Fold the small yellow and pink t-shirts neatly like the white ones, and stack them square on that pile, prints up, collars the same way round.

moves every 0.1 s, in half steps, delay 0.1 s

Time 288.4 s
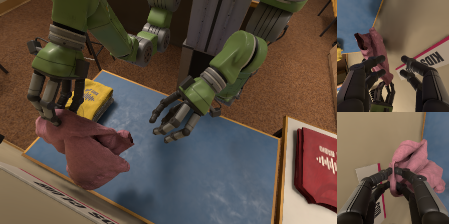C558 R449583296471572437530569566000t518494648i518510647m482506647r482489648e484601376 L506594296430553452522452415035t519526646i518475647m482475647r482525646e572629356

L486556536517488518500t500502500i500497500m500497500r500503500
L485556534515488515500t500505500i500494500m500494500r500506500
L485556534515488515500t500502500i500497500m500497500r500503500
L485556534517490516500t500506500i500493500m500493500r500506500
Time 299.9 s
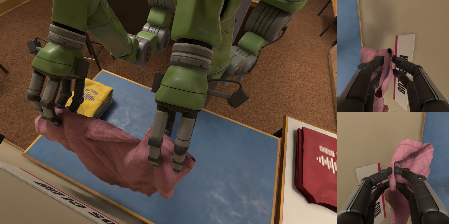C558 R449583296472572437530569566000t518494648i518510647m482506647r482489648e484601376 L509570269483569429472428437000t518502647i518488647m482490647r482505648e553588347

hold
hold
hold
hold
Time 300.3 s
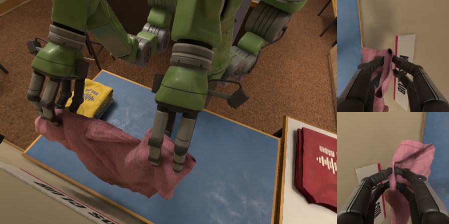C558 R449583296472572437530569566000t518494648i518510647m482506647r482489648e484601376 L509570269483569429472428437000t518502647i518488647m482490647r482505648e553588347

hold
hold
hold
hold
R505514505 L505514505
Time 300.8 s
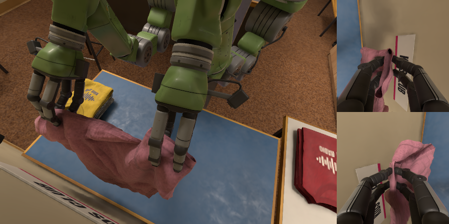C558 R449583296472572437530569566000t518494648i518510647m482506647r482489648e484601376 L509570269483569429472428437000t518502647i518488647m482490647r482505648e553588347

R506532509 L506534509502500498500
R507554514502500500500 L507554514
R508566518 L510564519502500498500
R512572523504500499500 L513572523502500498500
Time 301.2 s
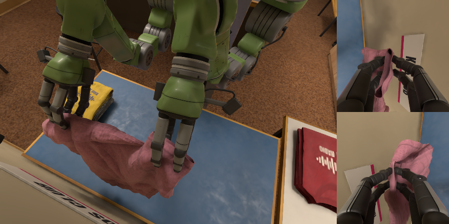C558 R450591298471573438530569566000t518494648i518510647m482506647r482489648e485606378 L510579271483570430471429436000t518502647i518488647m482490647r482505648e554594349

R513568525 L513570525504500499500
R514566530504500499500 L514566530505500497500
R516564532507500497500 L516566532507500495500
R517560536509500496500 L519564537509500496500
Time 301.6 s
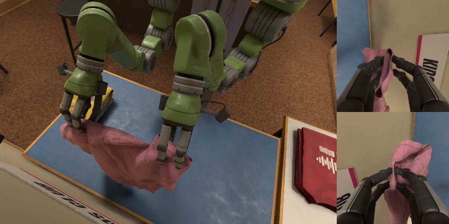C558 R452606304472575440531566568000t518494648i518510647m482506647r482489648e488618385 L513594276485572432470431434000t518502647i518488647m482490647r482505648e558606353

R520560541509500496500 L520560541509500496500
R522558543509500496500 L521558545509500496500
R523556546509500496500 L523556548509500496500
R523554548509500496500 L525556548511500496500
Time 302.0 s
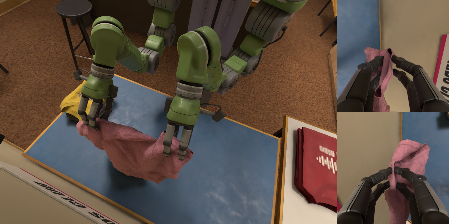C558 R456619312475579444532561572000t518494648i518510647m482506647r482489648e491627393 L517607285486576437468436430000t518502647i518488647m482490647r482505648e563615360

R523554548509500496500 L525556548511500494500
R521554547511500496500 L524554550509500494500
R521554547511500496500 L522554550509498496500
R521552547509500496500 L523554548511498496500
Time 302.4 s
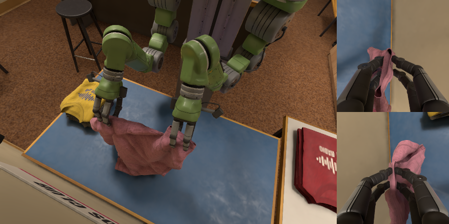C558 R461631322477583450534555576000t518494648i518510647m482506647r482489647e495633402 L522619296489581442466442426000t518502647i518488647m482490647r482505648e569622367

R523552548509500496500 L525554548511500496500
R523552548509500496500 L524554550509500494500
R523552548509500496500 L524552552509500494500
R522550550509500496500 L524550552511500496500
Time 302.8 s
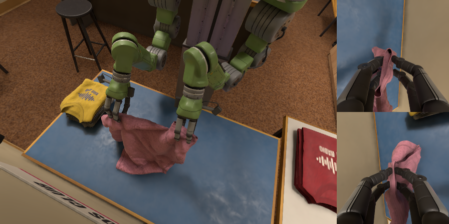C558 R465643332479587455536549579000t518494648i518510647m482506647r482489647e499639412 L527631306492585447465448422000t518502647i518488647m482490647r482505648e575628375

R522550550509500496500 L526550552511500496500
R522548550509500496500 L526550552511500494500
R523548548509500496500 L526550552511500494500
R523548548509500496500 L523548554511500494500
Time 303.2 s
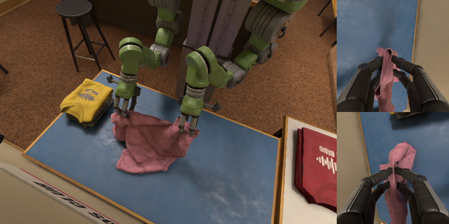C558 R470653343482590461537543582000t518494648i518510647m482506647r482489647e504644423 L532642317495589454463455418000t518502647i518488647m482490647r482505648e583633382

R523548548511500496500 L523548554511500494500
R522548550511500496500 L525548554511500494500e538506533
R522546550511500496500 L527550557513500495500e542504531
R522544550511500494500 L527546557513500495500e541504529
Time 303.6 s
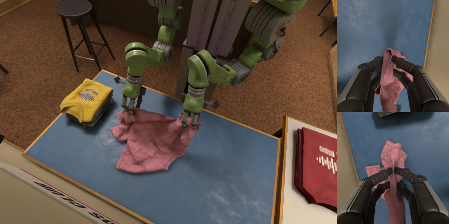C558 R474664353485593467538536585000t518494648i518510647m482506647r482489647e508647433 L537652329498592461462464415000t518502647i518488647m482490647r482505648e591636389

R522542550511500494500 L525542556511500494500
R524538552511500494500 L526540559511500494500
R524534552511500494500 L528536561513500495500
R523530554511502496500 L528532563515500495500
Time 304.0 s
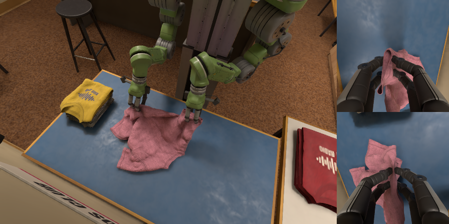C558 R479673364489596475539528588000t518494648i518510647m482506648r482489647e512648442 L543661341502595469460472413000t518502647i518488647m482490647r482505648e600637395

R525526556511502496500 L528530563516500493500
R527524557513500495500 L530528563516500493500
R525522554511500494500 L530526563516500493500
R521516545509500494500 L524520552513500495500
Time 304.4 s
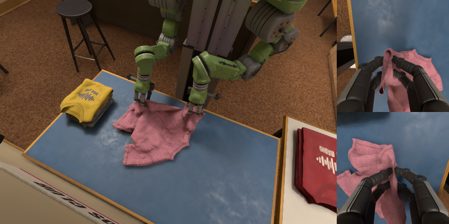C558 R485679376492598483541519589000t518494648i518510648m482506648r482490647e515647452 L549668355506598479459483410000t518502646i518488647m482490647r482505648e608636399

R515510534507500495500 L518512539509500496500
R508506518r500539474 L510506520
R503502505502500500500 L503502507502500498500
hold
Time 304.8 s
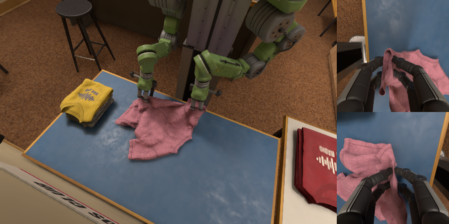C558 R488681382494599487541515590000t518494648i518510648m482506648r482490647e517645457 L552670362508598484459489409000t518502647i518488647m482490647r482505648e613635401

hold
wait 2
L500500500
R500500500 L498502500
hold
